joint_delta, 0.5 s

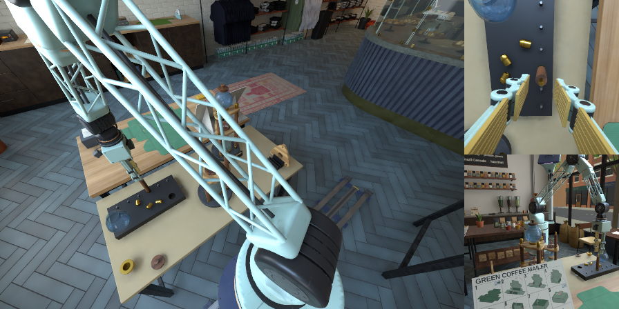R joints -19 47 106 0 27 -63, 746 246 940, 0 0 -100, 99 -14 0, 45. Torso joints 234. Base. Camera 42 163 1661, 53 -40 -75, -60 -80 0

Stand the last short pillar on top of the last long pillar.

R501548499500452499500 B500500500
